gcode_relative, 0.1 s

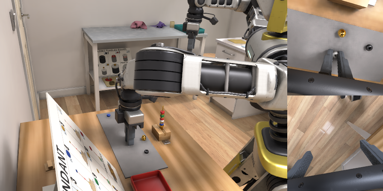R 308 -348 207, 0 0 -100, 0 100 0, 110. L 435 132 16, 1 1 -100, -61 79 1, 13. Base. Camera 230 778 506, 22 -87 -44, -96 -26 4

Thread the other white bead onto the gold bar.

T2 G91 G1 X-0.8 Y-0.7 Z9.7 A0.0 B0.0 C0.0 S0.4
